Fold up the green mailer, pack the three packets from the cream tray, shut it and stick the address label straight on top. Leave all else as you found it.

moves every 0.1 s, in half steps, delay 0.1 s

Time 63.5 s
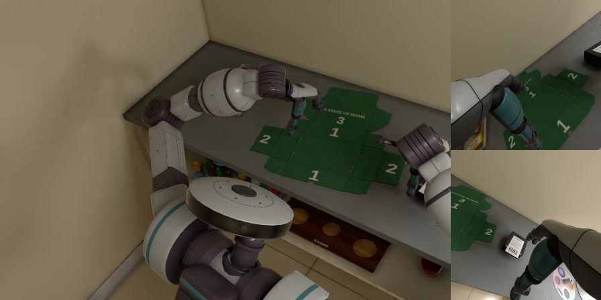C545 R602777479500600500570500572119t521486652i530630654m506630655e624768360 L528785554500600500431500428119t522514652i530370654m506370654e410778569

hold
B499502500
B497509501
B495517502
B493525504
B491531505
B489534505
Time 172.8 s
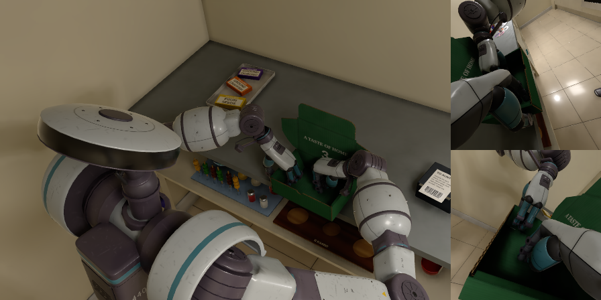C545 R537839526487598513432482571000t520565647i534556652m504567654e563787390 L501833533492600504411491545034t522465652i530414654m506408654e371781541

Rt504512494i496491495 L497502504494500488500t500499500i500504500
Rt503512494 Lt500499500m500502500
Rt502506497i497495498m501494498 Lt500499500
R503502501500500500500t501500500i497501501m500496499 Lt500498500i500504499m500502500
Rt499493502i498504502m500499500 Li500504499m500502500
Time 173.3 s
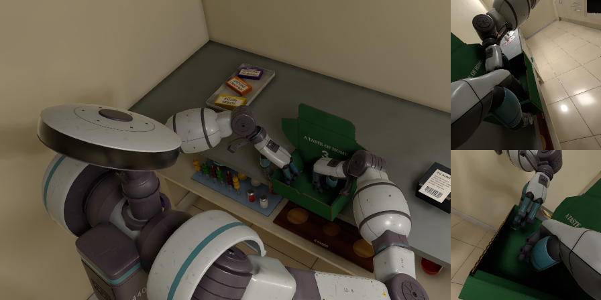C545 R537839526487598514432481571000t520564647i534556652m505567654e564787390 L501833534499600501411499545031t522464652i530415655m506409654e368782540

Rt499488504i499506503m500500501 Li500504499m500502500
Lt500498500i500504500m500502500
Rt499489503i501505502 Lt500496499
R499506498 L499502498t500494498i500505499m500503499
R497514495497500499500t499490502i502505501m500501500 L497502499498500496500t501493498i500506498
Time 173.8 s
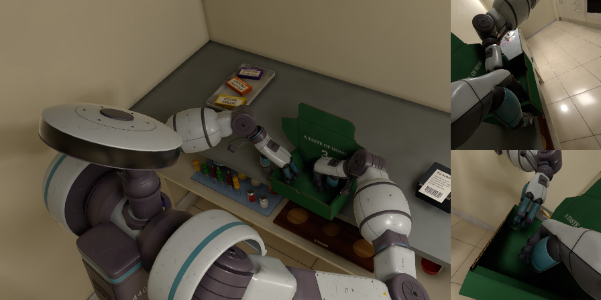C545 R537839526488598514432481571000t518561647i533559654m505567654e564787390 L501833534499600501411499545028t522463652i530417655m506411654e368782540

R496520493t498490503m500502501 L496502500496500493500t501492498i500506498m500503499
R495522491t498490502i503507502 Li500506499m500502500
Rt497490503 L497502499495500496500t500492498m500502500
R498522492496500500500t497489503m499502502 L498502501495500491500t500492498i499506499m500502500
R500522496i503508503 L496502505492500484500t501491498i499507499m500503500
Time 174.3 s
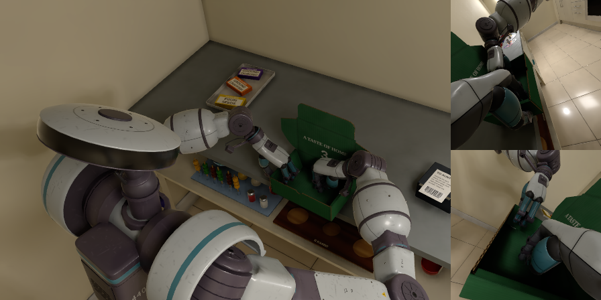C545 R537839526488598514432482571000t518559646i533559653m504567654e563787390 L501833534505600498411506545022t522460652i530421654m506414654e365782538

L494502505489500479500t501490497i500507498
Rt499497501i502506502 L495502507488500477500t501489497i500509497m500504499
Rt502508498i500499500m501498500 L495504507488500477500t501488497i500510497
Rt504519494i499492497m501494498 L495504507488500477500t502488497i500510497m500505498
Rt505523491i498488494m501492496 L495504507488500477500t502488497i500511497
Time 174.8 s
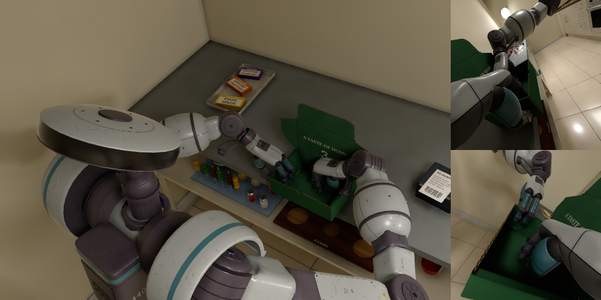C545 R537839526488598513432482571000t516555648i534559654m504567654e563787390 L500833534522597489414524544018t522457651i530421654m506415654e356785533

Rt505519493i497489495 L497504506489500479500t502488496i499512496m500506498
R500522496497500499500i496493497m502493497 L498502505493500486500t502487496i499513496
Rt503513495i496494497m502493497
Rt503513495i495493496 Lt502487496i500515495m500508497
hold
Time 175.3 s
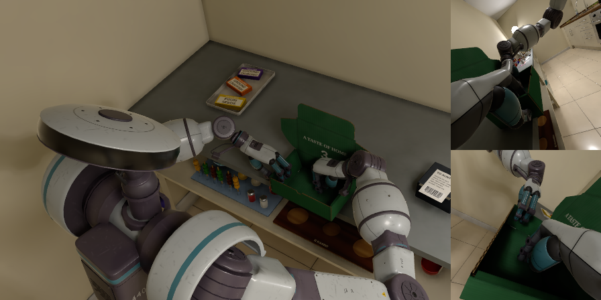C545 R537839526487598513433482572000t520564647i535556652m505566653e563787390 L499833535533593483417537542018t522456651i530420654m506415654e354788530

Rt503510495i496493496 Lt502485495i499516495
Rt502503498i497497498m501495498 L504502500503500505500
Rt501496501i498501501m501497500 L508500498508500516500t502483495i499517495m501509497
Rt500490503i499505503m501500501 L510500497513500525500
Rt499488504i501506503 L510502497513498529500t503480493i500518494m500509497
